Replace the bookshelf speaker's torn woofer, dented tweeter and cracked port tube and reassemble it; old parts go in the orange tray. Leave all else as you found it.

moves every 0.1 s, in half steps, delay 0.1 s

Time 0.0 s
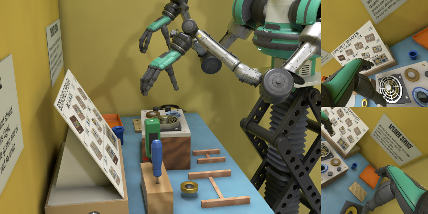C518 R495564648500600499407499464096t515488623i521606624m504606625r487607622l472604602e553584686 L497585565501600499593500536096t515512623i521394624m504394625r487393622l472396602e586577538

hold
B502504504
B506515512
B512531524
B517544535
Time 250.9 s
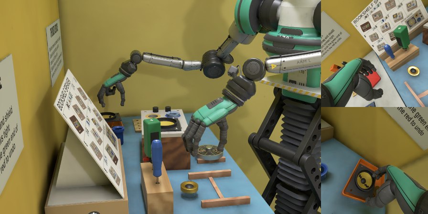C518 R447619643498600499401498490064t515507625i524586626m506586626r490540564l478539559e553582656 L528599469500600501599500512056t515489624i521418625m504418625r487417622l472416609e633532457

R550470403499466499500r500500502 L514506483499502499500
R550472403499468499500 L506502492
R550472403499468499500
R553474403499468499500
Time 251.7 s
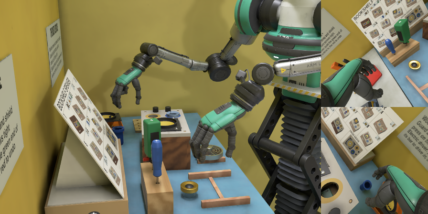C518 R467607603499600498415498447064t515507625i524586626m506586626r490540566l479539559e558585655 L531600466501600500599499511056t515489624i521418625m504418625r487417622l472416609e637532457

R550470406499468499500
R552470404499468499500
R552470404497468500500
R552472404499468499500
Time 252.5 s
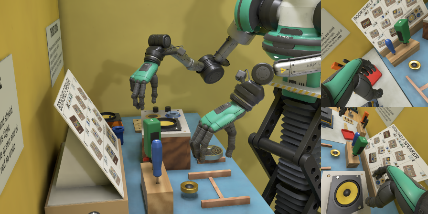C518 R487595565500600498447499415064t515507625i524586626m506586626r490540566l479539559e548585644 L531600466501600500599499511056t515489624i521418625m504418625r487417622l472416609e637532457

hold
hold
hold
hold
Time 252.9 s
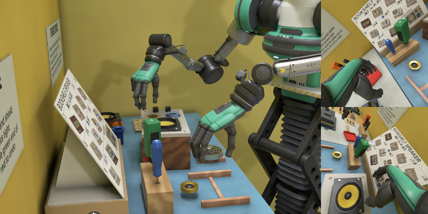C518 R488595564500600498448498415064t515507625i524586626m506586626r490540566l479539559e547585642 L531600466501600500599499511056t515489624i521418625m504418625r487417622l472416609e637532457

hold
hold
hold
R520488463500486500500
R540476427500474500500
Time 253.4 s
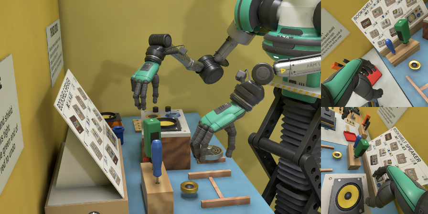C518 R488595564500600498447498415064t515507625i524586626m506586626r490540566l479539559e547585642 L531600466501600500599499511056t515489624i521418625m504418625r487417622l472416609e637532457

R552470404500468500500
R552470401500468500500
R552470401500468500500
R552472404499468501500
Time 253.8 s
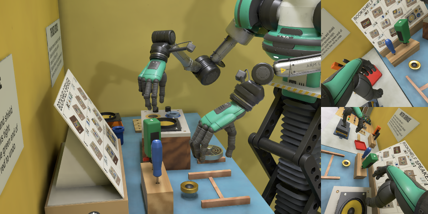C518 R498589544501600498468499405064t515507625i524586626m506586626r490540566l479539559e540582628 L531600466501600500599499511056t515489624i521418625m504418625r487417622l472416609e637532457

R553478406499468501500
R553488406500468500500
R552510407500468500500
R547534411499470499500
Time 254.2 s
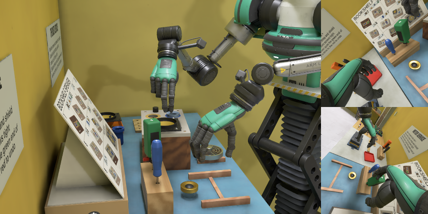C518 R508586524501600499491499400064t515507625i524586626m506586626r490540566l479539559e537579613 L531600466501600500599499511056t515489624i521418625m504418625r487417622l472416609e637532457

R540562424497474500500
R533582439497480500500e514506475
R526598458499486501500e510508493
R517606469500490500500
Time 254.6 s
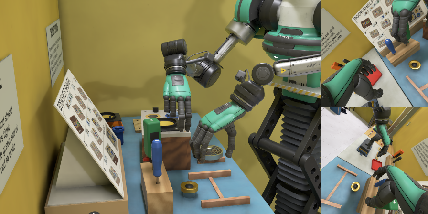C518 R515597510501600498507498400064t515507625i524586626m506586626r490540566l479539559e539580606 L531600466501600500599499511056t515489624i521418625m504418625r487417622l472416609e637532457

R511612480500492500500e511512503
R507612487497494500500e507508507
R501604496
R501592499
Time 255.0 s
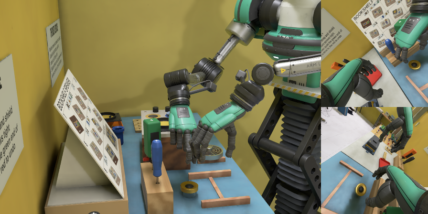C518 R518618504502600499514499401064t515507625i524586626m506586626r490540566l479539559e541581606 L531600466501600500599499511056t515489624i521418625m504418625r487417622l472416609e637532457

R501574501500500500500
R500554503
R500530500
R500514500
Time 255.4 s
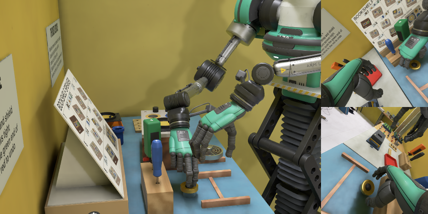C518 R519635504502600498514498401064t515507625i524586626m506586626r490540566l479539559e544583605 L531600466501600500599499511056t515489624i521418625m504418625r487417622l472416609e637532457

R500504500
hold
hold
hold
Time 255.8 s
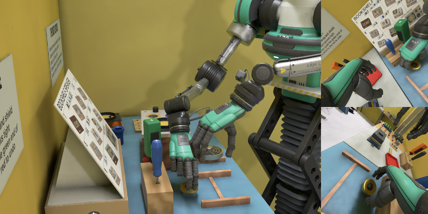C518 R519636504502600498514498401064t515507625i524586626m506586626r490540566l479539559e544583605 L531600466501600500599499511056t515489624i521418625m504418625r487417622l472416609e637532457

hold
R503506500499498501500
R506516497
R504522499
R501518499
R500510500
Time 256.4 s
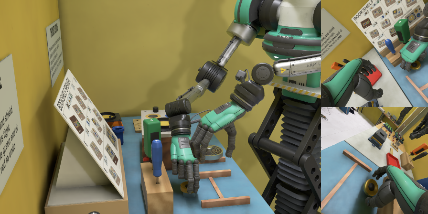C518 R519639503501600498515498401064t515507625i524586626m506586626r490540566l479539559e545584604 L531600466501600500599499511056t515489624i521418625m504418625r487417622l472416609e637532457

R500504500
hold
hold
Rt500502500i500498500m500497500
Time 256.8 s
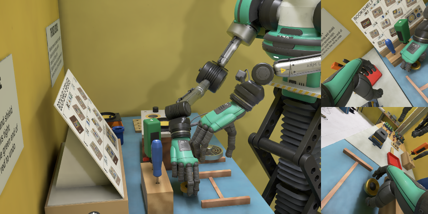C518 R519640503501600498514498401064t515507625i524586626m506586626r490540566l479539559e545584604 L531600466501600500599499511056t515489624i521418625m504418625r487417622l472416609e637532457

Rt500508500i500493500m500495500
Rt500510500i500491500m500495500
Rt500504500i500496500m500495500
Rt500503500i500497500m500495500
Rt501508499i499495499m500495499
